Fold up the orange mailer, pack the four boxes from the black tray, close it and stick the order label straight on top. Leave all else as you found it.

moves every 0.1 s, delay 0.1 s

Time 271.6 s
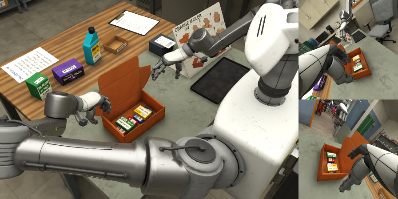C547 R518715490475597494406474478102t509492633i525610635m507610635r487572627e630632503 L453704423510599514443517420044t514479634i525419635m506419635r489419631e429612325

Ri500501500r501518499
hold
R498497500502496500500t501507501i500493501m500495500r500495499 Lt499504500i500496500m500496500r500496500
R494495502505489499500t502510501i500490501m500492500r500490500 Lt499508500i500493500m500492500r500492500
R491493503507485498500t502511500i500489500m500490500r500490500 Lt498510500i500490500m500490500r500490500
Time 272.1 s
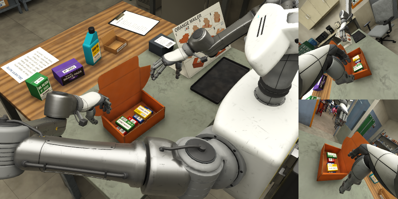C547 R518715490475597495407474475102t509492633i525610636m507611635r488610632e629632504 L453704423510599514443517420046t514480634i525418635m506418635r489418631e429612325

R490493504508484497500t501504500i500497500m500495500r500496500 Lt498511500i500490500m500490500r500489500
R491493504508483497500t501503500i500497500m500495500r500497500e475492505 L499499503500503502500t498510500i500490500m500490500r500490500
R491492504508483498500t500504500i500499500m500499500 L499499511500510506500t499507500
R492493505508484498500t501514500i500493500m500497500 L498499517501515509500
R492493505508484497500t500501500i500500499 L498500519501516509500
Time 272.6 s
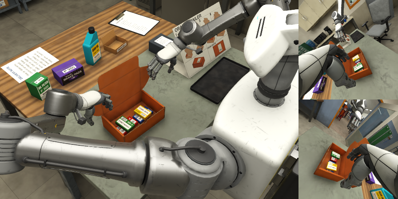C547 R512712492479598502418484445081t511503634i525599636m507601635r489600632e619626506 L452704425507599513437515424077t511495634i525402635m506402635r489402631e429611329

R491493504508483497500t499496500i500501500m500498500 L497500518501516509500
R490493503508483497500 L497500518501516510500
R491493503508484498500 L497499517501515510500
R491493503508484498500 L498499517501515510500
R490493504508484497500 L498499519501516510500
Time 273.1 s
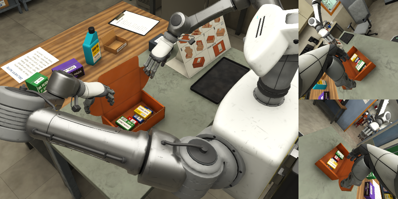C547 R508709496481598511440497420079t511504634i525599636m507599635r489600632e607622507 L449705436494599515415503447079t511497634i525402635m506401635r489401631e432609345

R488493505508484497500 L496500521501516509500
R482494507508484498500 L494502526500514508500
R473496510507486498500 L491503534500512508500
R472508511505490498500 L490512534501508506500
R476526509 L492527526501504503500
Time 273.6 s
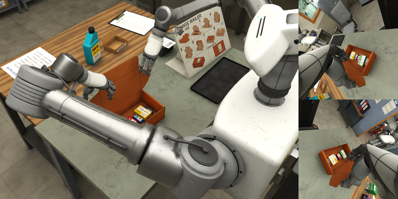C547 R498706500480596519466512407079t511503634i525599636m507599635r489600632e592621507 L446706451482597519405488473079t511497634i525402635m506401635r489401631e438611363

R484533505 L495533515
R494527501 L499528504
R501516498 L501516498
L501505496
hold
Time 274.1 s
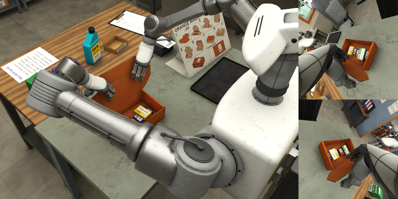C547 R491719504481596520470514406079t511503634i525599636m507599635r489600632e582631506 L443720459481596520404486476079t511497634i525402635m506401635r489401631e440624372

hold
R499500499 L500500499
hold
hold
hold
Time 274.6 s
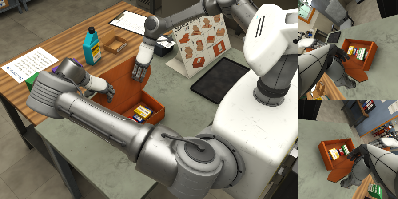C547 R491720504481596520470514406079t511503634i525599636m507599635r489600632e582631506 L443720459481596521404486476079t511497634i525402635m506401635r489401631e440624372

R500499498
hold
hold
hold
R504498498500502501500t500501500m500498500r500499500 L501498496501497499500t500499500i500502500m500502500r500502500
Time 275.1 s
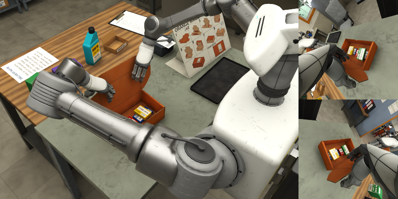C547 R491720504481596520470514406079t511503634i525599636m507599635r489600632e581631506 L443720459481596521404486476079t511497634i525402635m506401635r489401631e440624372

R507497497500505501500t501504500i500497500m500495500r500496500 L503497494501494499500t501495500i500505500m500505500r500505500
R508497496499507501500m500495500 L504497492501493499500i500506500r500505500
R507497495498508502500t501504500i500497500m500495500r500496500 L504498492502493498500t501496500i500505500m500505500r500505500e496498492
R506497494498510503500t501504500i500497500m500495500r500496500 L504498493502490497500t500501500i500505500m500505500r500505500
R504497494498512503500t500499500i500497500m500495500r500496500 L505498494503488497500i500505500m500505500r500505500
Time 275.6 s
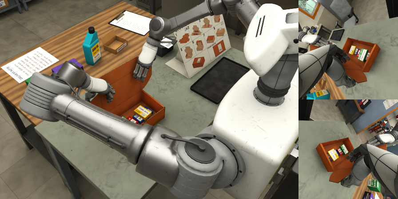C547 R494719502480596521459511410070t512508634i525595636m507593635r489596632e587630507 L444719456481596521407489464068t512492634i525408635m506408635r489407631e438622368

R503497493497513503500i500496500m500495500r500496500 L506497495503487498500t500501500i500505500m500505500r500505500
R503497492497514503500m500495500r500496500 L506497495503486497500i500505500m500505500r500505500
R502497492497514503500i500496500m500495500r499495500 L506497496503486497500i500505500m500505500r499505500
R501496492497514503500i500496500m500495500 L506497497503486497500i500505500m500505500r499505500
R500497492498513504500i500496500m500495500r499496500 L507497498503487497500i500505500m500505500r499505500
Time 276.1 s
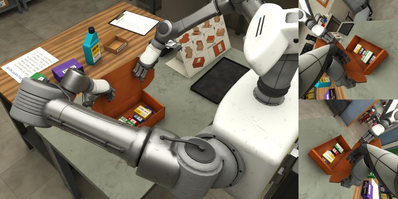C547 R495718499481596520437504422065t511505634i525590636m507584635r490592632e593628508 L448718455480596520419495442062t511495634i525417635m506416635r490411631e435620361

R500497492498512503500i500496500m500495500r499495500 L507498499503488497500i500505500m500504500r499505500
R499497492498511503500i500495500m500495500 L507498500503489498500i500505500m500504500r499505500
R497498492498510503500i500495500m500495500r499495500 L507498500503490498500i500505500m500504500r499505500
R497498492499507502500t500501500i500494500m500495500r499495500 L507498501502493498500i500505500m500504500r499505500
R497498491499504501500i500494500m500495500r499495500 L507498501501496499500i500505500m501504500r499505500
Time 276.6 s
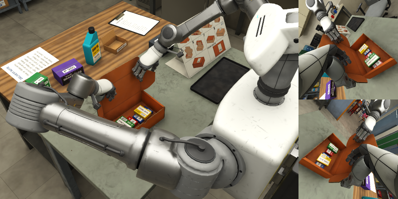C547 R494718496480596521423498436059t511504634i525582636m506576635r489586632e596626508 L451718455481596520432502427055t511496634i525425635m506423635r489418632e434620358

R497498492i500494500m500495500r499494500 L508498502501498500500i500505500m501504500r500506500
R496498493500501500500i500494500m500495500r500494500 L507498502i500505500m500504500r500506500
R497499494t500503500i500494500m500495500r500494500 L505499502i500505500m500504500r500506500
R498499495501499500500i500494500m500495500r500494500 L503499501500501500500i500505500m500504500r500506500
R498499497i500494500m500495500r500494500 L502499501500502500500i500505500m500504500r500506500
